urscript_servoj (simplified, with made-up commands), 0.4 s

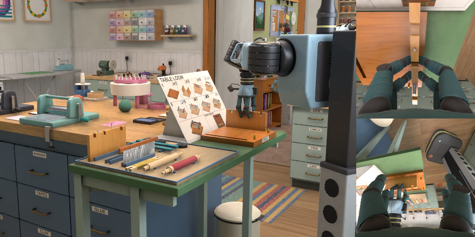R joints -59 135 43 74 -33 77 -9, 521 -262 189, -14 46 -88, -95 -30 0, 112, tips 19 -66 131, 19 66 131, -19 66 131, -19 -66 131. L joints 92 -14 -113 36 -68 80 -13, 546 -55 88, -4 2 -100, 48 -87 -4, 4, tips 19 9 129, 19 -11 130, -19 -11 130, -19 10 130. Torso joints 736. Base. Camera -1029 1111 435, 87 -46 -18, -47 -89 0
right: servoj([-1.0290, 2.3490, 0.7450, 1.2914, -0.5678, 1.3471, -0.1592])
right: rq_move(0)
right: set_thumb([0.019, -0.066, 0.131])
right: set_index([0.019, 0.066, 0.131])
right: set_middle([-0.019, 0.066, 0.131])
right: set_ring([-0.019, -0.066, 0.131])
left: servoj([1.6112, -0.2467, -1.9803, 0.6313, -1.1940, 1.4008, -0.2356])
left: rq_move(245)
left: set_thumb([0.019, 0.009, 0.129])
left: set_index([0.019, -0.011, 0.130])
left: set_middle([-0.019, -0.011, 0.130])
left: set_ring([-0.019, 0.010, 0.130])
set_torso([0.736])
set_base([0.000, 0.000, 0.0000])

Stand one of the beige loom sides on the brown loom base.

right: servoj([-1.0331, 2.3524, 0.7460, 1.2856, -0.5659, 1.3484, -0.1609])
left: servoj([1.6000, -0.2549, -1.9827, 0.6058, -1.1978, 1.3942, -0.2501])
left: rq_move(226)
left: set_thumb([0.019, 0.015, 0.129])
left: set_index([0.019, -0.016, 0.130])
left: set_middle([-0.019, -0.016, 0.130])
left: set_ring([-0.019, 0.015, 0.130])
set_base([0.000, 0.000, 0.0001])
